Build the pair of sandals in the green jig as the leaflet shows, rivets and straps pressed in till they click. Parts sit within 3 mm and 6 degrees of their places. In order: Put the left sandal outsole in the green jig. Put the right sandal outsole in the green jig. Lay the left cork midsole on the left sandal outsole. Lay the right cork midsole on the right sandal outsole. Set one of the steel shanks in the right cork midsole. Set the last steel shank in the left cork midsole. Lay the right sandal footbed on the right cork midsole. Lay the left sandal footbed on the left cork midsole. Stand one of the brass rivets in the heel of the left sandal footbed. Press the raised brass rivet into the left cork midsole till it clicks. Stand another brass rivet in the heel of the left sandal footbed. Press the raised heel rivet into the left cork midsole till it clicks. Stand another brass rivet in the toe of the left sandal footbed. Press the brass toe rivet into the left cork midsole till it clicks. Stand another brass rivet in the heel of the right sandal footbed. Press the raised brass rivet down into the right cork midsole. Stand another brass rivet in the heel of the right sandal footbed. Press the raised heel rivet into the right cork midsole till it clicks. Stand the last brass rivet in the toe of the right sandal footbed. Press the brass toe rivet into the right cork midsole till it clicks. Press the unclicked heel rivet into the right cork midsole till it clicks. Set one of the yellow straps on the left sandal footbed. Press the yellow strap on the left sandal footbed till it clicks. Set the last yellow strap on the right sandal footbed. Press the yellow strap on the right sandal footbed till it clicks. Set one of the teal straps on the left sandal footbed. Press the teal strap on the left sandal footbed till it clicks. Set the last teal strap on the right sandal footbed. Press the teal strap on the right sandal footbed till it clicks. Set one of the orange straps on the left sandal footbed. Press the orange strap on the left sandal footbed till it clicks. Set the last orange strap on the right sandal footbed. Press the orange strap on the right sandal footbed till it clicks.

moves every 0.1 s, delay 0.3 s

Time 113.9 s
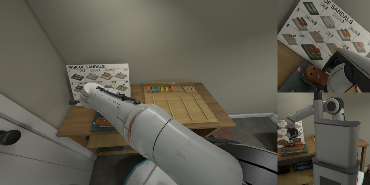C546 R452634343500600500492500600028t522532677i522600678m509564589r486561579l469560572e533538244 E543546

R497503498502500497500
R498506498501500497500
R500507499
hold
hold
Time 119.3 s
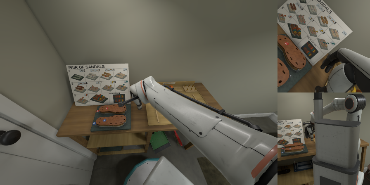C546 R503626345507600507465496594057t521527677i534607678m509605678r486557594l470555585e555534220 E543546

R545500508501490497500t500510500i500488500m500495500
R546500511501490497500t500510500i500494500m500494500
R547500513501489497500t500502500i500499500m500499500
R548500517502488496500t500506498i499496498m500493498r500500498l500500498
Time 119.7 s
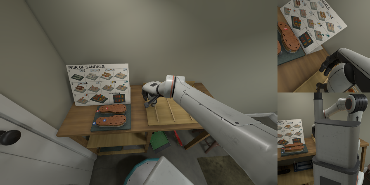C546 R523626348509599510451496587032t521538677i534592678m509590678r486557594l470555585e554534217 E543546

R548500521502488496500t500502500i500498500m500498500r500499500l501500500
R548500525501488496500t500506499i500497499m500497499r500500499l500500499
R547500526501489497500t501512497i499495499m500496498r500501497l500501497
R546500526501489497500t500501500i500500501m500501500r500500501l500500501
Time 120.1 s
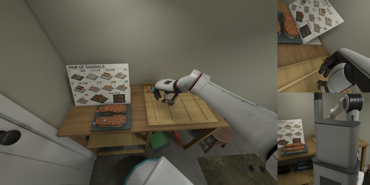C546 R543626354511599514437496577019t521545676i534586678m509585678r486557593l470555584e552534225 E543546

R545500526502489497500t500502500i500499500m500499500r500500501l500500501
R545500526502490497500t499493503i501503501m500503502r500500503
R545500525501491497500t500497501m500502501l500500501
R545500525501492497500
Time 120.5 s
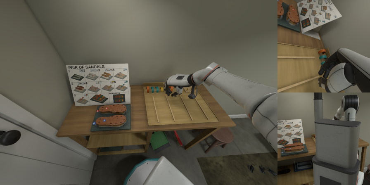C546 R563626366511598517424498565004t522555674i533581677m509580676r486558591l470556582e557535242 E543546

R545500526501492498500
R544499525501493498500
R542500524502494498500
R535502520502496498500
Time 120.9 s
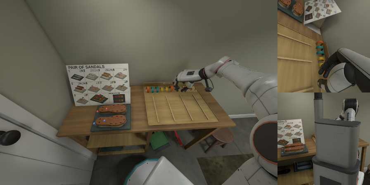C546 R583626379512597521415499552013t521550676i534583678m509584678r486557594l469555585e566541259 E543546

R529504517501497498500
R520507512
R511511506
R505508501
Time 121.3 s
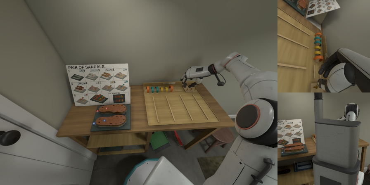C546 R600626390511597523410500544013t522549676i534583678m509584678r486557594l469555585e577552274 E543546

hold
R500499499
hold
hold
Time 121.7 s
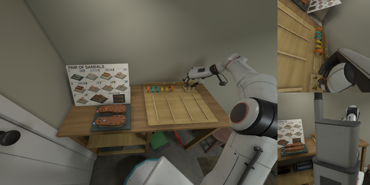C546 R607631393512597523409501542013t522549676i534583678m509584678r486557594l469555585e581558279 E543546

hold
R499498498
R499498497
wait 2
R500505499
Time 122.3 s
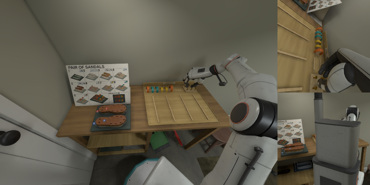C546 R606631393512596524410501543013t522549676i534583678m509584678r486557594l469555585e581557279 E543546

R500511499
R500515499
R500515499
R500513499
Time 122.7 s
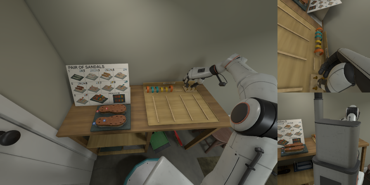C546 R606631393512596524410501543013t522549676i534583678m509584678r486557594l469555585e581557278 E543546

R500509498
R500505498
hold
hold
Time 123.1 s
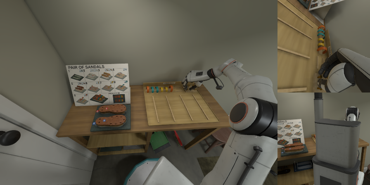C546 R606638393512596524410501543013t522549676i534583678m509584678r486557594l469555585e581558279 E543546

Rt500502500i500497500m500497500
Rt500504500i500495500m500495500
Ri500495500m500495500
Rt500504500i499500500m500495500
Rt500503501i499501500m500495500
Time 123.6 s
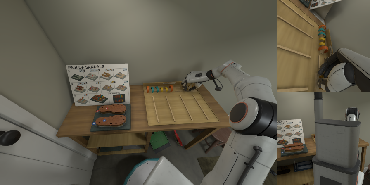C546 R606640393512596524410501543011t522550676i534582678m509582678r486557594l469555585e581558279 E543546

R501499499t500503501m500495500
Rt500501499i500497499m500499499r500500499l501500499
Rt500504497i500494498m500500498r500500496l501501497
Rt500505497l501501496
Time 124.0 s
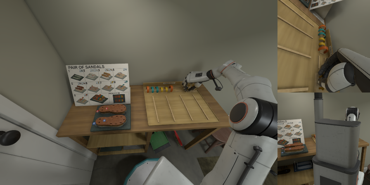C546 R606639393512596524410501543004t522554677i533581678m509577678r486557594l469555585e581558279 E543546

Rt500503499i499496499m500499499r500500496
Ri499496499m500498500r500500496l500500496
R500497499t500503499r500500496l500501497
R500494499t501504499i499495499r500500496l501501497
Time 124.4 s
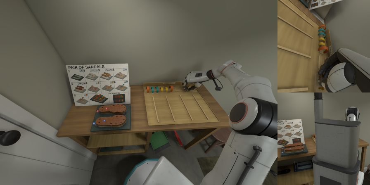C546 R606639393512596524410501543001t522556675i534580678m509576677r486557590l470556582e582558279 E543546

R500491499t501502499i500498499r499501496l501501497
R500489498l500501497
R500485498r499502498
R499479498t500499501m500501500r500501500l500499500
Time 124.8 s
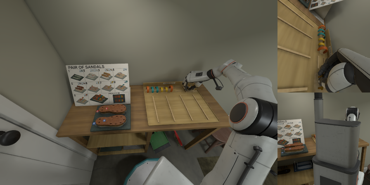C546 R606638393512596524410501543000t522557675i533578678m509575677r486557586l470557578e581558279 E543546

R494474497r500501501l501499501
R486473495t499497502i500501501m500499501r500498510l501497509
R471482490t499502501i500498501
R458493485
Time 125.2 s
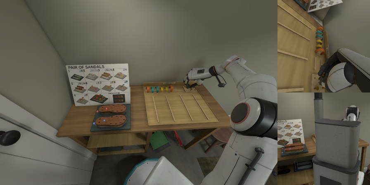C546 R606631393512596524410501543000t522557675i534577677m509575677r486559584l469558576e581557278 E543546

R451498483t500504500i500496500
R449498483t500503499i499499499m500498499
R451499483t501506498i499498499m500496498r500501497l501501497
R451499482500499501500t501507497r500500496l501501496
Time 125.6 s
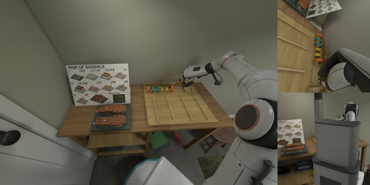C546 R592625388513596524410501543000t521557677i534576678m509574678r486557593l470555584e574550272 E543546

R449498482i499497499m500496498r500500496
R449498482r500500496l501501496
R450499482500500501500r500500496
R450499482r500501496l501501497
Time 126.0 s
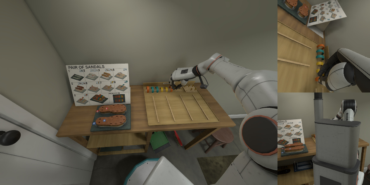C546 R570625381513596524409501542000t521559676i533576678m509573678r486557590l470556581e564542261 E543546

R450498483i500497499r500501496l500501497
R450498483r500501496l500501497
R450499482r500501496l500501497
R449499482r499501497l500501497
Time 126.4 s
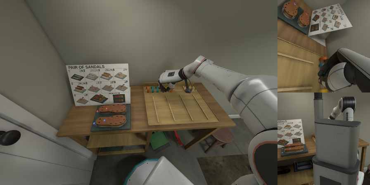C546 R548625374513596524410501543000t521559676i533576678m509573677r486557586l470557577e557537251 E543546

R449498483r499501497
R450498483r499502498l500501498
R451499482
R451499483r500502499
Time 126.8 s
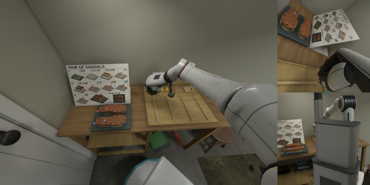C546 R526625366513596524410502543000t522559676i534575678m509573677r486559581l469558574e552535242 E543546

R450499483
R450499483
R450499482
R451499483
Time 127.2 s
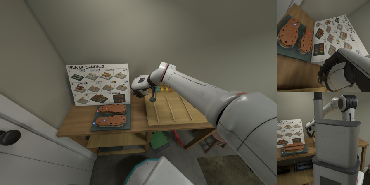C546 R504625359513596524410502543000t522559676i534575678m509573677r486560580l469559572e550534237 E543546

R450499483
R450499483500499502500
R451499483
R451499483
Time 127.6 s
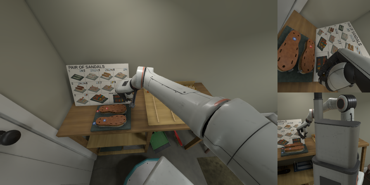C546 R482625351513596524410502543000t522559676i534575678m509573677r486561579l469559572e548534236 E543546

R453499483
R456499485
R461500487
R469502489
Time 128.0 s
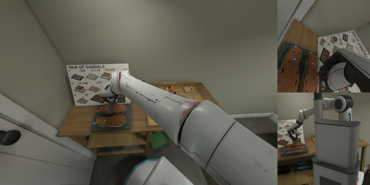C546 R457625343513596524409502542000t522559676i534575678m509573677r486561579l469559572e543535239 E543546

R478504492
R486506495
R494504497
R499501499
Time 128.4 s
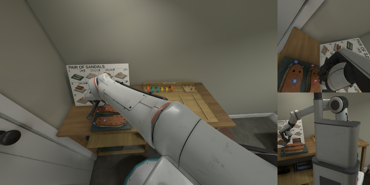C546 R443626338513596524409501542000t522559676i534575678m509573677r486561579l469559572e537536242 E543546

hold
hold
hold
hold
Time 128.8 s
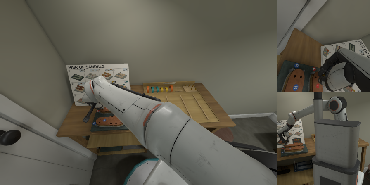C546 R441627337512596524409501542000t522559676i534575678m509573677r486561579l469559572e536537242 E543546

R502500500
R502500501
hold
hold
hold
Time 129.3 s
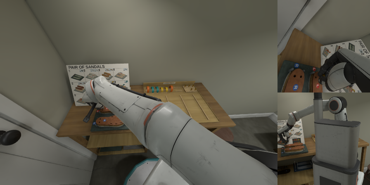C546 R441628338512596524409501542000t522559676i534575678m509573677r486561579l469559572e537537242 E543546

R502503499495500503500
R503506499490500505500
R503507500489500506500
R502506500490500505500
R502505501494500503500
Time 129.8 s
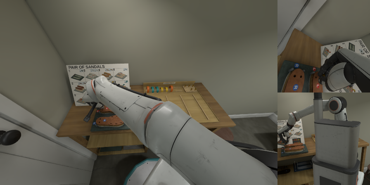C546 R441629337510598519409501542000t522559676i534575678m509573677r486561579l469559572e536537244 E543546

R501504502
R500502500
R500502500
R501502500
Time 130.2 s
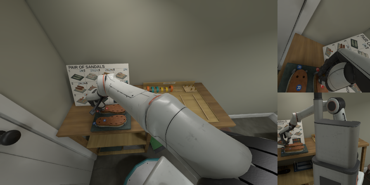C546 R442631337504600508409500542000t522559676i534575678m509573677r486561579l469559572e535538247 E543546

R501502499
R501502499
R500502500
R501501500
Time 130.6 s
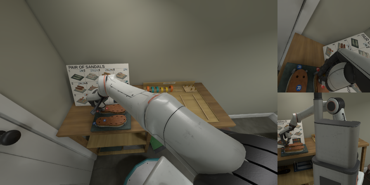C546 R441633337504600508409500542000t522559676i534575677m509572677r486561579l469559572e535538247 E543546

hold
Rt500505499
hold
hold
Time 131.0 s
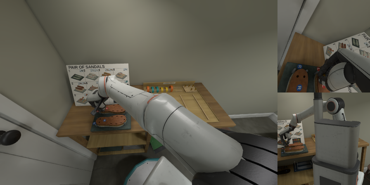C546 R441634337504600508409500542000t522560675i534574677m509571677r486561579l469559572e535538247 E543546

Rt500500499i500501500m500502500r500499502l501499502
Rt500494501i500506501m500508501r500498505l501497508
Rt500489501i501509501m500512501r500497511l501498508
Rt500490501i500509501m500511501r500498507l501498509
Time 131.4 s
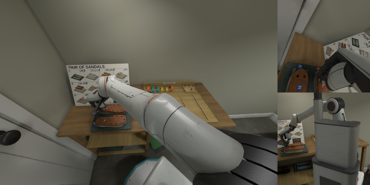C546 R441634337504600508409500542000t522561676i534574677m509571677r486561579l469559572e535538247 E543546

Ri500507501m500508501
Ri500506500m500505500r500500503l501499504
Rm500501500
Ri500504501m500499500r500500503
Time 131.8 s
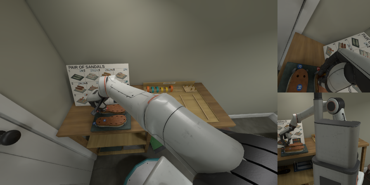C546 R441634337504600508409500542008t522552676i534581678m509582677r486557589l470556581e535538247 E543546

R500496500m500498500r500500503
R500491500m500498500
R500487499i501502501
R501485499i501498500
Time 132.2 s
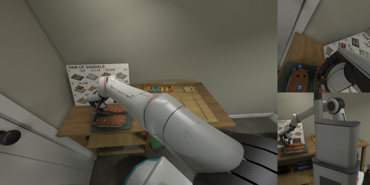C546 R442634337504600508409500542013t522550676i533584677m509585678r486557592l470555585e535538247 E543546

R501486499
R501488500i500497499
R501492500
hold
